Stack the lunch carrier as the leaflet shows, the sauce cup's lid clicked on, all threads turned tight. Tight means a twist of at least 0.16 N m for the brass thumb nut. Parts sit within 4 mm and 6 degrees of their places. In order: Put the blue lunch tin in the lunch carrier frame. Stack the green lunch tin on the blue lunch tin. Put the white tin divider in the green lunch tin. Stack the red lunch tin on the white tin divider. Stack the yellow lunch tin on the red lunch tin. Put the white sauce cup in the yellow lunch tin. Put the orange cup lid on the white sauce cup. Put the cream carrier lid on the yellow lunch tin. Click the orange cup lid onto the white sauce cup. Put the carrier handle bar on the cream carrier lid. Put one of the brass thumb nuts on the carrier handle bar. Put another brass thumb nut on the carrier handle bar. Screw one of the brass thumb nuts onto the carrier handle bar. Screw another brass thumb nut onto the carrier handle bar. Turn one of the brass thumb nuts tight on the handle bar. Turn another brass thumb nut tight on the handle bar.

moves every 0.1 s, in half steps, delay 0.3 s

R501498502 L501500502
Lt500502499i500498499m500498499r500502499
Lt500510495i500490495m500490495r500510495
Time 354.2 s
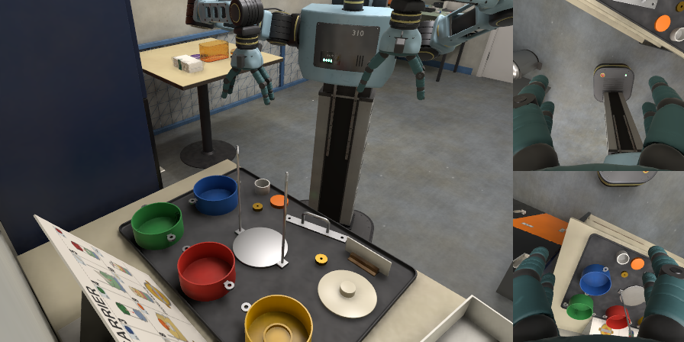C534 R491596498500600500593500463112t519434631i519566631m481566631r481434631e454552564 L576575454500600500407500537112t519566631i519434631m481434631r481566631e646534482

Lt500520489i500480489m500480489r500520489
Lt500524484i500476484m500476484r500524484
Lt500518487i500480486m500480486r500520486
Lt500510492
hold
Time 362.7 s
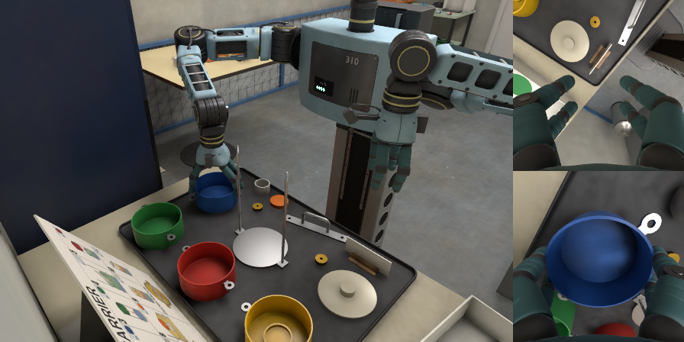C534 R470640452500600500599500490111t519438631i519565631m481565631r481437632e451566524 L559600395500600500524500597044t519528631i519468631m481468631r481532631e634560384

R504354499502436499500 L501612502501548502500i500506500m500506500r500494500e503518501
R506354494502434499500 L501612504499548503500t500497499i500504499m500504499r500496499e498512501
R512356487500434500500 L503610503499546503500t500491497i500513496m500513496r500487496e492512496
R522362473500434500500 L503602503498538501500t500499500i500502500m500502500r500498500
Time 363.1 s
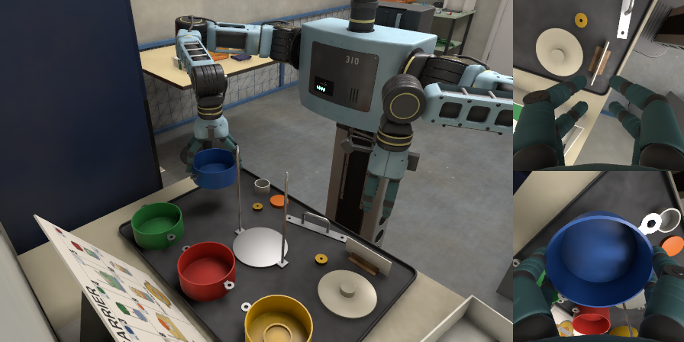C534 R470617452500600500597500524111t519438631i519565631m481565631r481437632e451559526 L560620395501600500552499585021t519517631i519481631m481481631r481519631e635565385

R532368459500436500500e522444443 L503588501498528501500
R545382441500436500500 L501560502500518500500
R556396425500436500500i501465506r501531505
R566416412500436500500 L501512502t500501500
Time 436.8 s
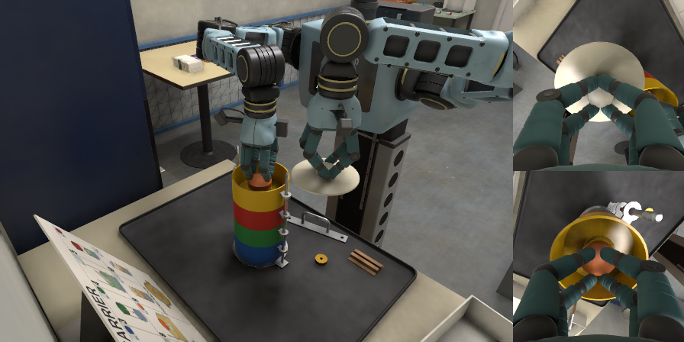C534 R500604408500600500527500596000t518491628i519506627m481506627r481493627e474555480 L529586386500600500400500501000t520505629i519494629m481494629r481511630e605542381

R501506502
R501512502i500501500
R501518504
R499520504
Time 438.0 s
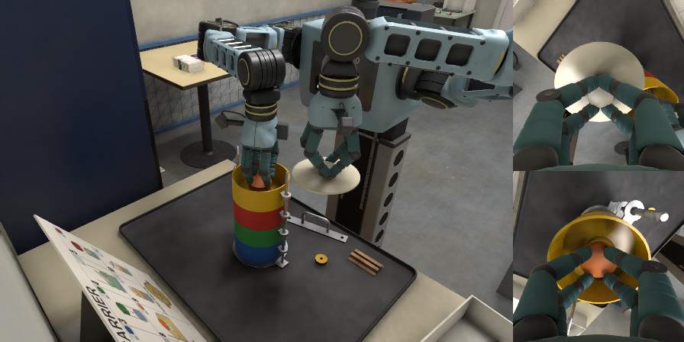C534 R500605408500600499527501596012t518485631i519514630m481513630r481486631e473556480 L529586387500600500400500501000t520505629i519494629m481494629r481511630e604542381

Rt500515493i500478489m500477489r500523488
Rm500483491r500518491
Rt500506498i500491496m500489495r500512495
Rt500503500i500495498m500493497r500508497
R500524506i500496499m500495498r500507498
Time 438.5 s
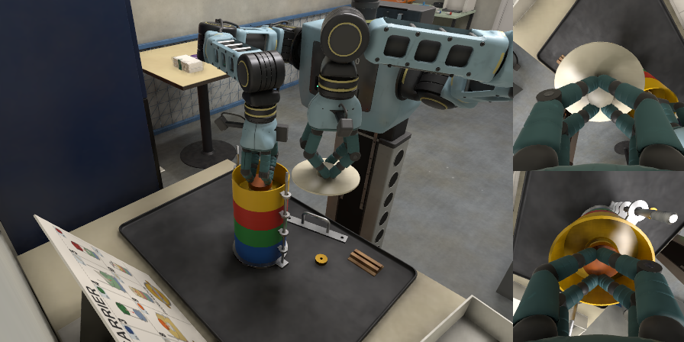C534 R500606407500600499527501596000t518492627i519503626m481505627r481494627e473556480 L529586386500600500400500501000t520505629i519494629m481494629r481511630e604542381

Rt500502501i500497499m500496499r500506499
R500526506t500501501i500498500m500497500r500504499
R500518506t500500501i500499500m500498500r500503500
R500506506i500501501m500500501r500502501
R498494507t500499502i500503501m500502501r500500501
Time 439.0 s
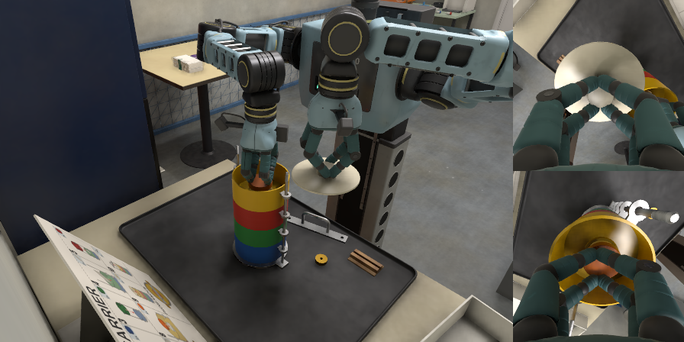C534 R500606407500600498527502596000t518492627i519504627m481505627r481493627e473556480 L529586386500600500400500501000t520505629i519494629m481494629r481511630e604542381

R498486507t500498502i500504502m500503502r500499501
R499482504t500497501i500504501m500504501r500498501
Rt500491502i500510502m500510502r500491502
Rt500484501i500518502m500518502r500482502
Rt500483501i500520502m500520502r500480502
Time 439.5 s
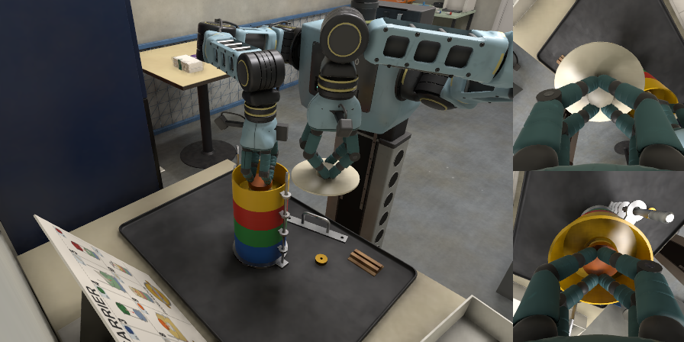C534 R500605408500600500527500596001t518490629i519507629m481508629r481492629e473555480 L529586386500600500400500501000t520505629i519494629m481494629r481511630e604542381

Rr500485501
hold
R499500504
hold
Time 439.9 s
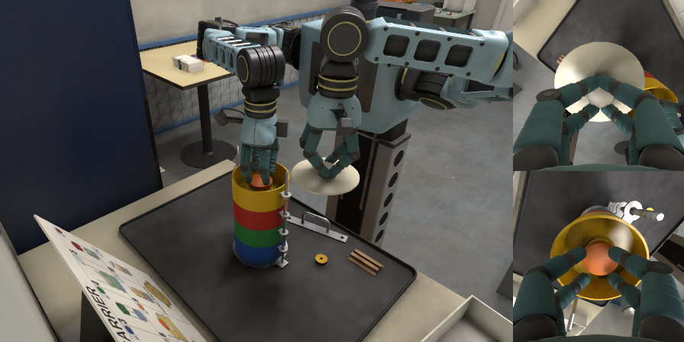C534 R500604408500600500527500596035t518474631i519525631m481525631r481475631e474555480 L529586386500600500400500501000t520505629i519494629m481494629r481511630e605542381

hold
hold
R499472504
R499444503
R501418502
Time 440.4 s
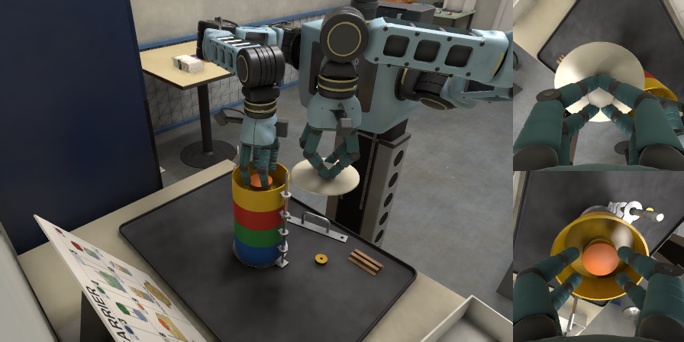C534 R500604408500600500527500596043t518471631i519530631m481530631r481470631e474555480 L529586386500600500400500501000t520505629i519494629m481494629r481511630e605542381

R501412504
R501432504
R499460504
R499482504
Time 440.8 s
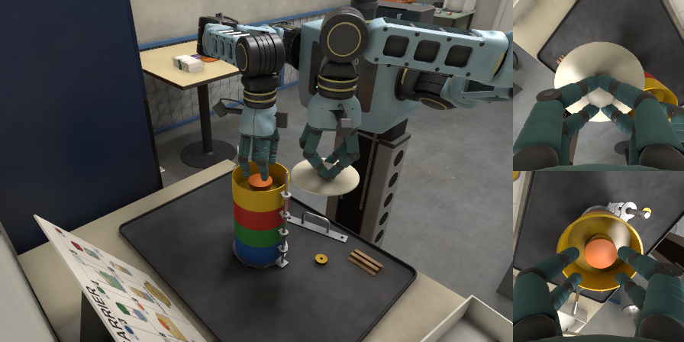C534 R500594408500600500527500596043t518471631i519530631m481530631r481470631e475550480 L529586386500600500400500501000t520505629i519494629m481494629r481511630e605542381

hold
hold
hold
R500494523500502500500t500505500i500494500m500494500r500506500 Lm500522487r500476487
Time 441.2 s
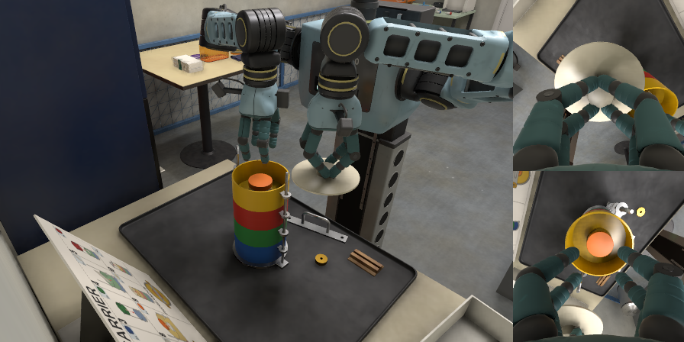C534 R500589408500600500527500596043t518471631i519530631m481530631r481470631e476548480 L529586386500600500400500501000t520505629i519494629m481494629r481511630e604542381

R499492549500504500500t500502501i500498500m500497500r500502500 Lt498488494i500520489m500520489r500478489
R495498587500508500500t500505499i500491498m500491498r500509498 Lt498489495i500518490m500518490r500480490
R493510617500512500500t500505500i500495500m500495500r500505500 L496498508t498490496i500517491r500481491
R492528637500514500500m500495500 L483496519m500517491
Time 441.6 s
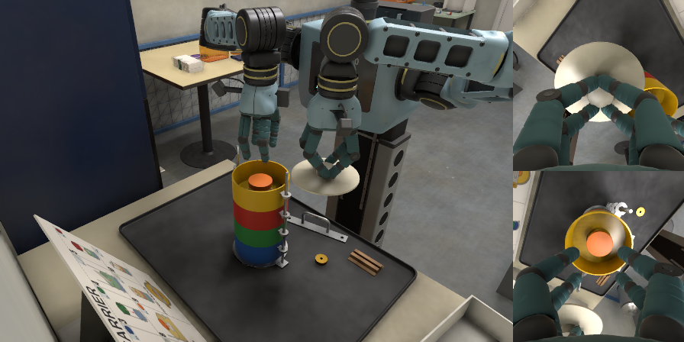C534 R500588409500600500527500596039t518473631i519527631m481528631r481472631e475548481 L529586386500600500400500501000t520505629i519494629m481494629r481511630e605542381

R492546643502516499500t500504501i500497501m500496501r500503501 L465494532i500516491r500482491
R493572634502516499500t500504500i500496500m500496500r500504500 L435490551501500502500
R495598617504516499500t500504499i500493498m500493498r500507498e447538589 L412490568i500516492r500482492e411470519
R496620591504516499500t500502500i500498500m500498500r500503500 L396494582503500503500e395470527
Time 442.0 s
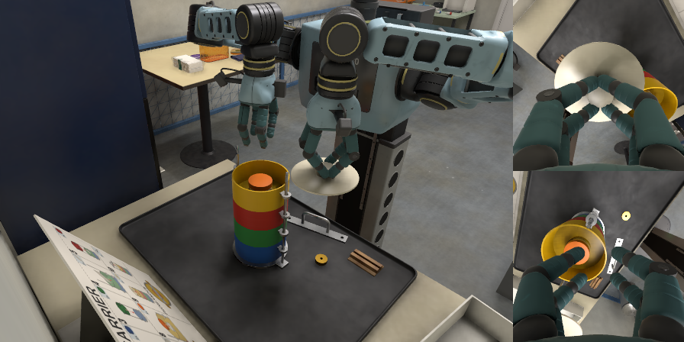C534 R499591428499600499534501594027t518478631i519522631m481521631r481478631e463549496 L527585388500600500400500501000t520506629i519493629m481493630r481511630e602541381

R496636567502516499500t500504499i500494498m500493498r500506498 L389500589t498491496m500516492
R499644545501516497500t500499501i500501501m500501501r500499501 L396524584
R501644527501516497500t500500501m500502501 L413546572501500504500
R504626516502512499500 L441564549
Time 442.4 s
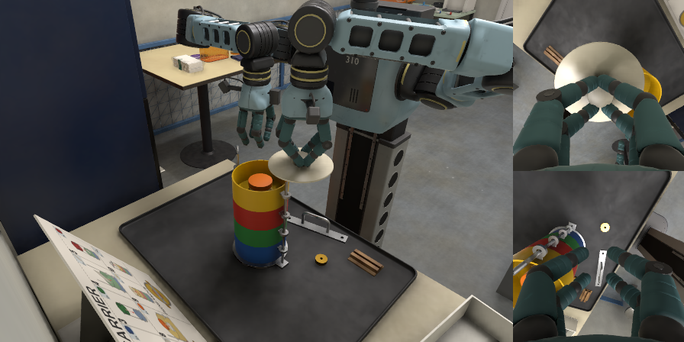C534 R498605443499600499541501591020t518482631i519517630m481517630r481483630e455556507 L514584397499600501400499501000t520505629i519493630m481493630r481511630e588537384

R505600507500510500500 L470566528
R506564504 L490550512
hold
Rt500500499
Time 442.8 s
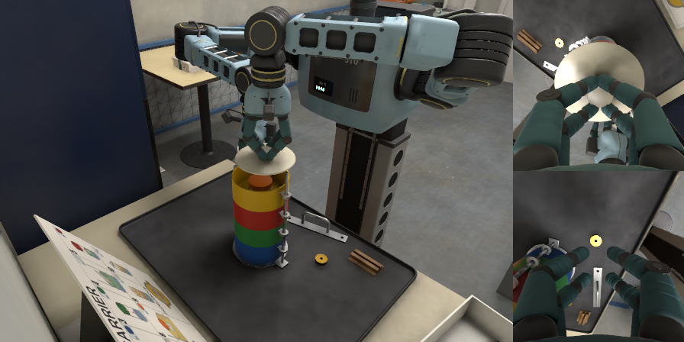C534 R497627447500600500548499588020t518482632i519518631m481517631r481482631e454565509 L501591407499600501400499501000t520505629i519493630m481493630r481511630e576539387

L503502501501500502500
hold
hold
hold
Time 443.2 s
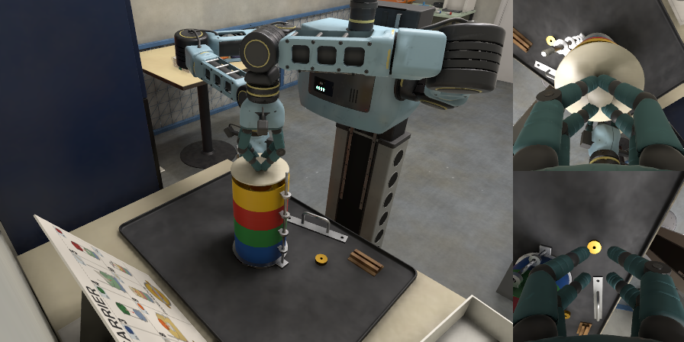C534 R498633447500600500550500587019t518482631i519518631m481518631r481482631e454567509 L500596408498600501400498501000t520505629i519493630m481493630r481511630e575540387

hold
R500500500 L503498503
R502500499 L505498502
hold
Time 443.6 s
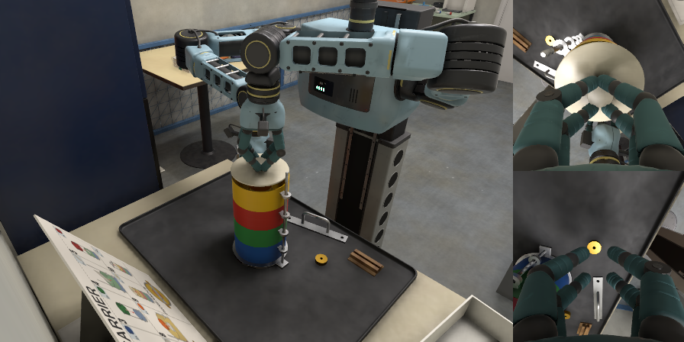C534 R498633447500600500550500587020t518482631i519518631m481518631r481482631e454567509 L500596408498600502400498501000t520505629i519493630m481493630r481511630e576540386

hold
L503498501
hold
hold
L503500501
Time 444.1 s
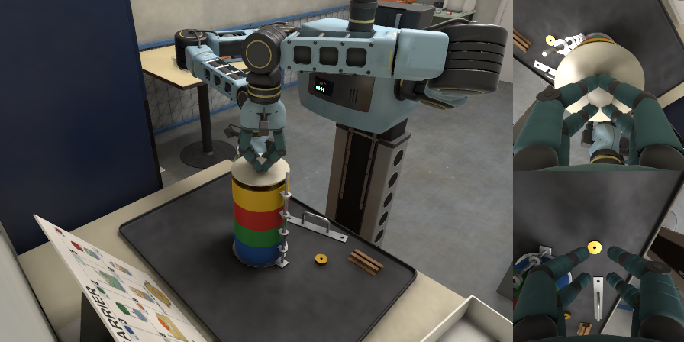C534 R498633447500600500550500587020t518482631i519518631m481518631r481482631e454567508 L501596408498600502400498501000t520505629i519493630m481493630r481511630e576540386

L503502501
L503508503
L503512503
L503516501
L503518501t499491496i500516492r500483492
L503512501498500501500t499497498i500509495m500509495r500489495
Lt499507501i500496500m500496500r500500499
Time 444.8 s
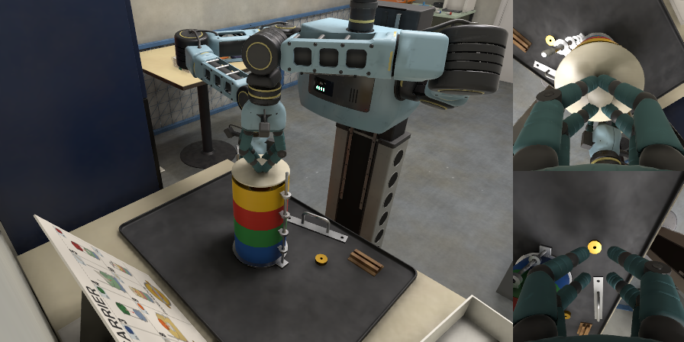C534 R498633447500600500550500587020t518482631i519518631m481518631r481482631e454567508 L501598408497600502400497501000t520505629i519493630m481493630r481511630e576541386

L501502502t499514501i500487501m500487501r500509500
L501500502500500500500t499515502i500485502m500486501r500510501
Lt499514501i500487501m500488501r500509501
Lt498510501i500494501m500495501r500506501
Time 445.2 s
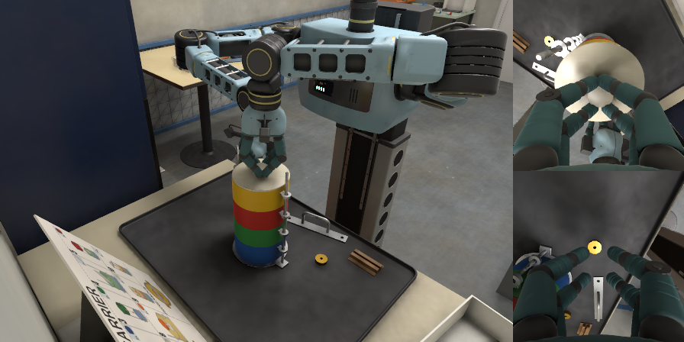C534 R498633447500600500550500587020t518482631i519518631m481518631r481482631e454567508 L501600408497600501400497501000t520508629i519492629m481491630r481513630e576541386

Lt499502500i500499500r500501500
Lt499498500
hold
L503496501t500498500r500499500
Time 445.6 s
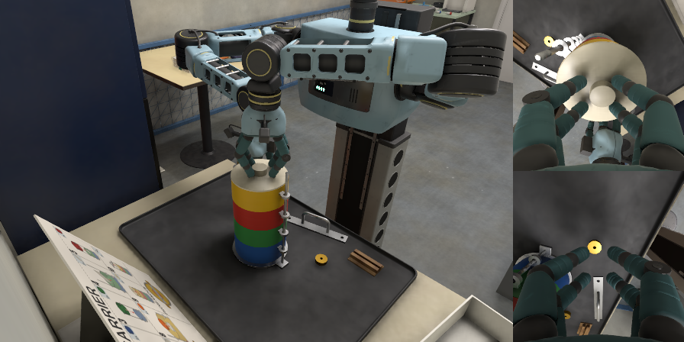C534 R498633447500600500550500587020t518482631i519518631m481518631r481482631e454567508 L501600408498600501400498501030t519525631i519478631m481479631r481523631e576541386

L503480501r500499500
L503460501
L501440502
L501432502
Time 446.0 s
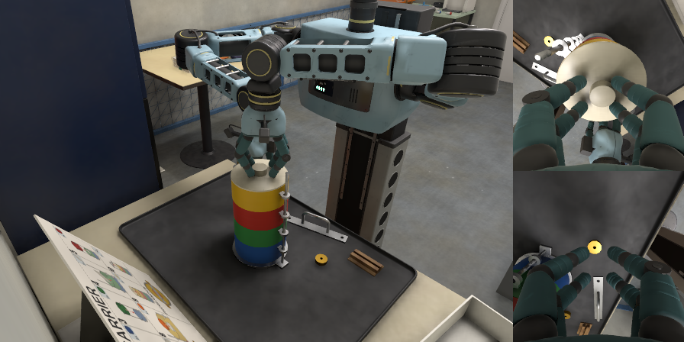C534 R498633447500600500550500587020t518482631i519518631m481518631r481482631e454567508 L501600408498600501400498501027t518522631i519479631m481479632r481522631e576541386

L501444504e498476513
hold
hold
hold
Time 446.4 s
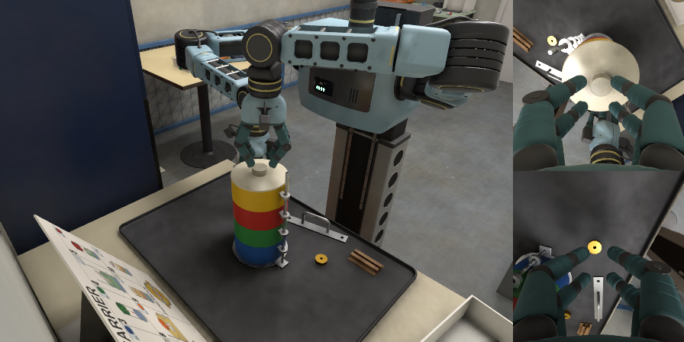C534 R498633447500600500550500587020t518482631i519518631m481518631r481482631e454567508 L501591408497600501400497501027t518521631i519479631m481479632r481521631e576538387

L502498499
hold
R501494502 L506498498t500505500i500495500m500495500r500505500
R503474501 L520498491500496500500
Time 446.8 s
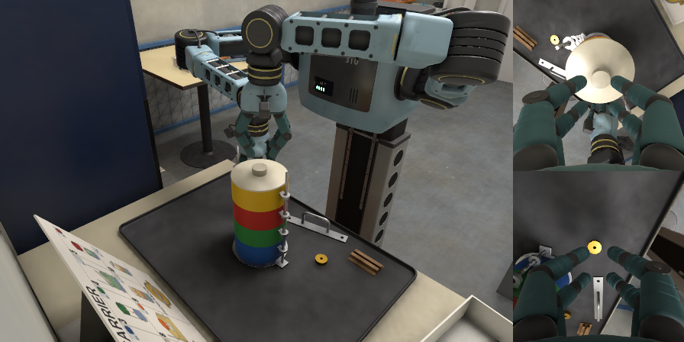C534 R498633447500600500550500587020t518482631i519518631m481518631r481482631e454567508 L501588408498600501400498501027t518521631i519479631m481479632r481521631e576537388

R504448499 L542500481500492500500
R512414493 L574500463499484498500t500501500
R523386487 L601500449499480498500
R541370477 L618504438499476498500
R559368468 L627512433499474498500
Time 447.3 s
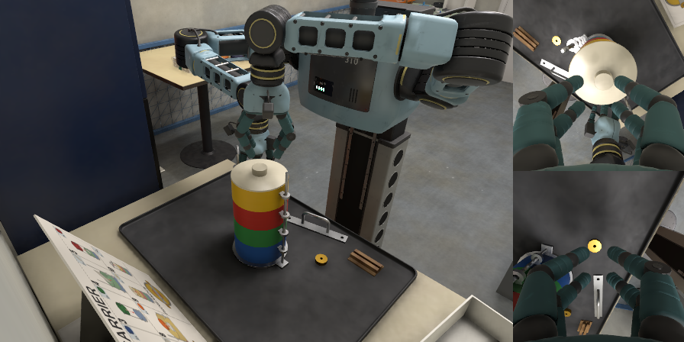C534 R498627447500600500550500587020t518482631i519518631m481518631r481482631e454564509 L506588405498600501400498498036t518526631i519474631m481474632r481526631e581537386

R576376458e545434429 L627528433499472498500e624536479
R592390450 L621548435501472497500e621544486
R606408441 L606576445501472497500
R617432435 L588600456501474496500
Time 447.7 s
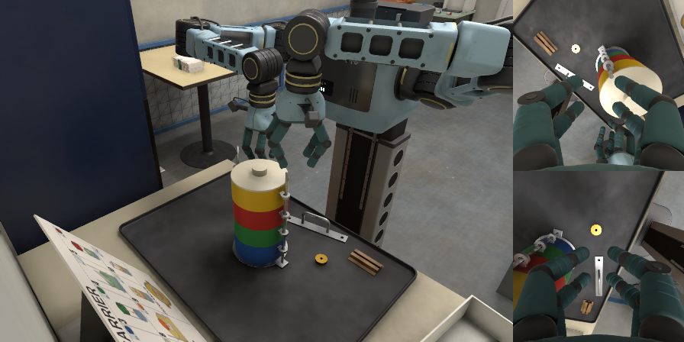C534 R504609443500600500550500586020t518482631i519518631m481518631r481482631e458555502 L522589396498600500401498486036t518526631i519474631m481474632r481526631e601541381

R619474434 L565620468499474496500
R614520438 L544632480499474496500
R591570450 L525638493499474498500
R564610466 L513636500499474498500e495536491
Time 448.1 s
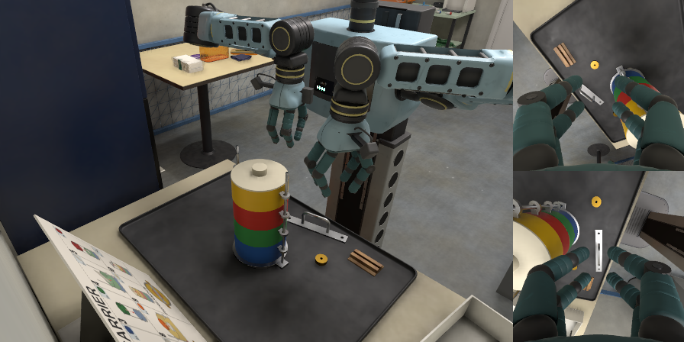C534 R520596433500600500550500587020t518482631i519518631m481518631r481482631e470547487 L538601387498600501404499472036t518526631i519474631m481474632r481526631e616550380

R536636483 L505618502497478499500
R519650493 L501594504497482499500
R508654499 L501558504
R503654503 L501530504
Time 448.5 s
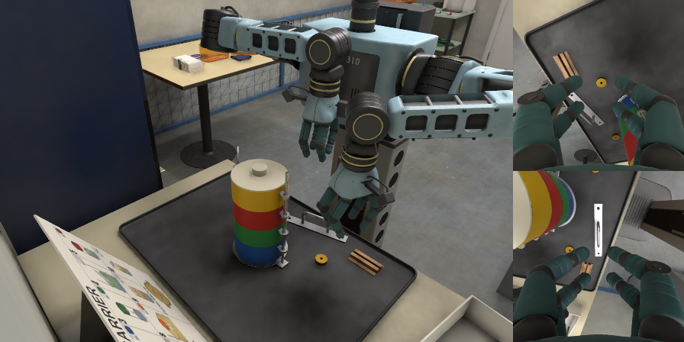C534 R534609425500600501550499586020t518482631i519518631m481518631r481482631e478552477 L542625385500600501410500457036t518526631i519474631m481474632r481526631e617556378

R501638504
R500614506
R500574506
R499540504
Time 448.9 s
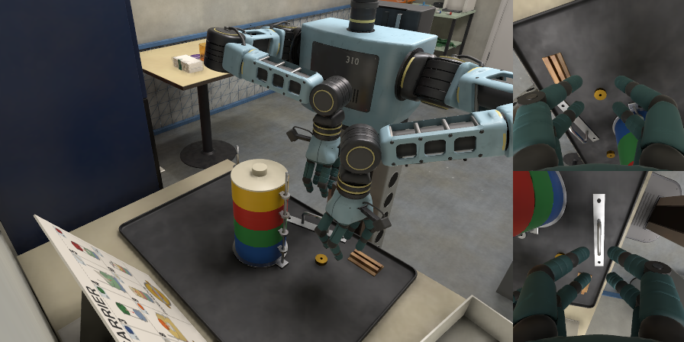C534 R535629424500600501550499587020t518482631i519518631m481518631r481482631e479563474 L542633385500600500412500453036t518526631i519474631m481474632r481526631e615558378

hold
hold
hold
hold
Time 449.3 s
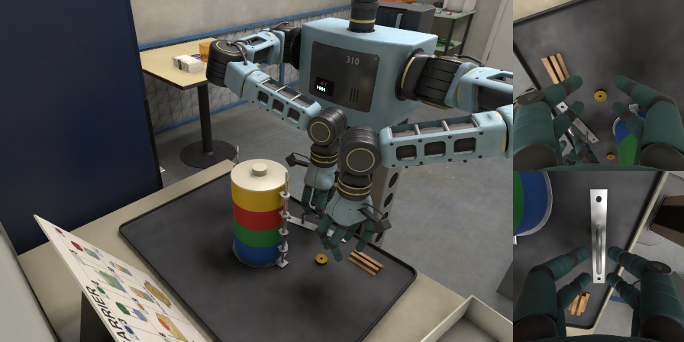C534 R535641424500600500550500587020t518482631i519518631m481518631r481482631e480567473 L542633385500600500412500453036t518526631i519474631m481474632r481526631e615558378

hold
hold
R499498504
R498498505 L499498504
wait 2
L499498503
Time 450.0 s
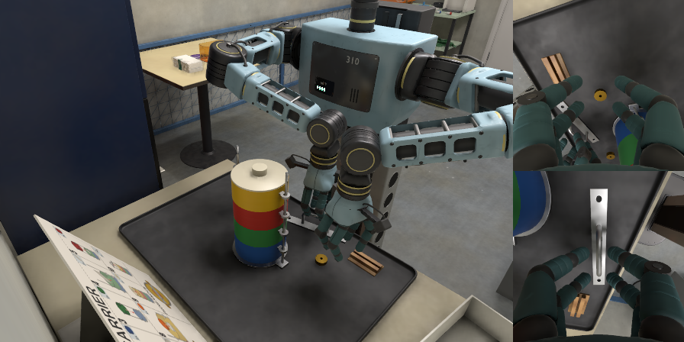C534 R535642425500600500550500587020t518482631i519518631m481518631r481482631e479567473 L542633385500600500412500453036t518526631i519474631m481474632r481526631e615558378

hold
R501500502
hold
R501506504
R499518504
R499526504500502500500
R499532504
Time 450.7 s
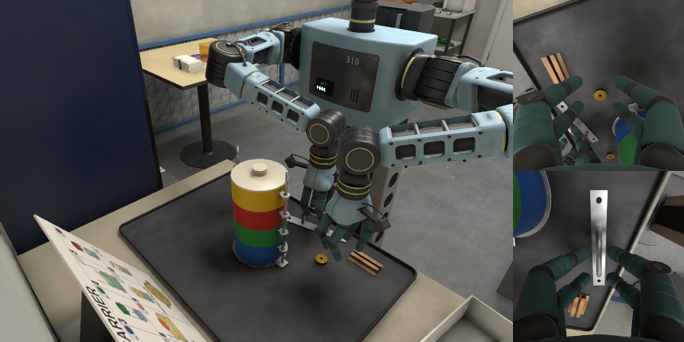C534 R535642425500600500550500587020t518482631i519518631m481518631r481482631e479567474 L542633385500600500412500453036t518526631i519474631m481474632r481526631e615558378

R501532504
R501528504
R501522502t500504500i500495500m500495500r500505500
R499514503
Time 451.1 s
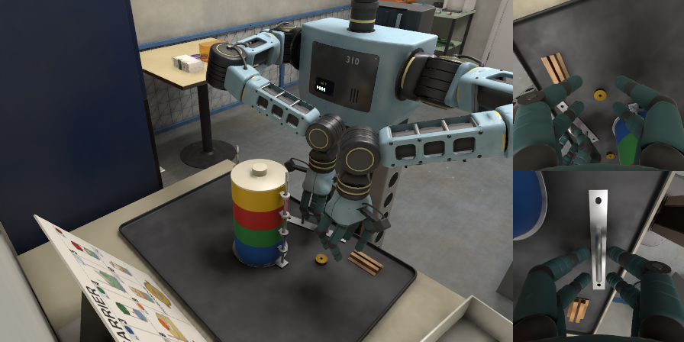C534 R535646425500600500551500586020t518482631i519518631m481518631r481482631e480569473 L542633385500600500412500453036t518526631i519474631m481474632r481526631e615558378

R501508502t500504500i500495500m500495500r500505500
Ri500498500m500498500r500502500
Rt500503499i500494498m500494498r500506498
Rt500502500i500498500m500498500r500502500
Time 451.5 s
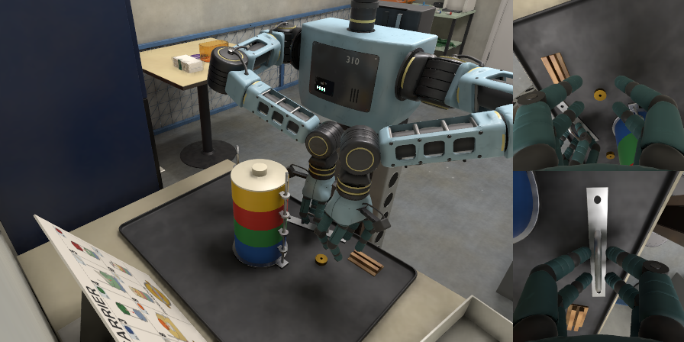C534 R535649425500600500551500586013t518486631i519514631m481514631r481486631e480571473 L542633385500600500412500453036t518526631i519474631m481474632r481526631e615558378

Rt500502499i500495498m500495498r500505498
Rt500502501i500497501m500497501r500503501
Rt500503501i500497501m500497501r500503501
R499500503t500503501i500497501m500497501r500503501
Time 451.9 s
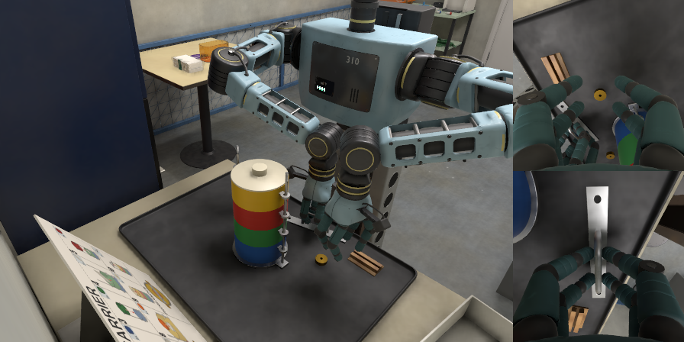C534 R535650425500600500551500586006t518488630i519510630m481510631r481490630e480571473 L542633385500600500412500453036t518526631i519474631m481474632r481526631e615558378

Rt500505500i500496500m500496500r500504500
Rt500502499i500498499m500497499r500502499
Rt500506497i500490495m500489495r500510495
Rt500506497r500511495
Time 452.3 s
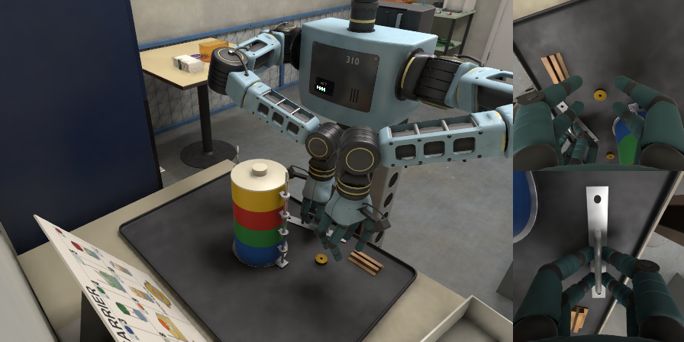C534 R535650425500600500551500586000t518492631i519507631m481507631r481493631e480571473 L542633385500600500412500453036t518526631i519474631m481474632r481526631e615558378

R501498504t500503499i500495498m500494498r500506498
R501494504
R501482504m500495498r500505498
R499464503
R499436503500502500500t500504498i500493497m500492496r500508496
R499406503500506500500t500509496i500486493m500485492r500515492
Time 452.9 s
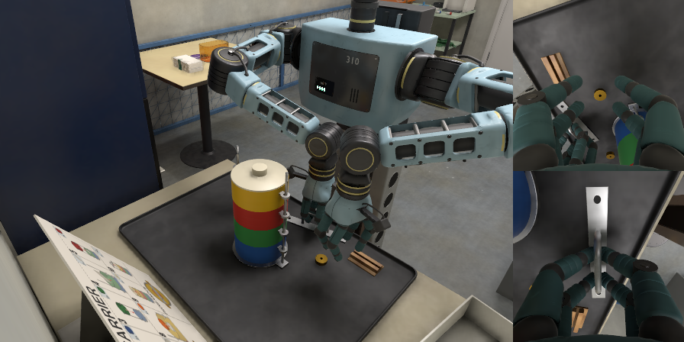C534 R535649425500600500551500586000t518493631i519505631m481506631r481494631e480571473 L542633385500600500412500453036t518526631i519474631m481474632r481526631e615558378

R499380503500510500500t500512494i500482490m500481489r500520489
R496362501500512500500
R490356497500512500500r500518490
R481354494500514500500
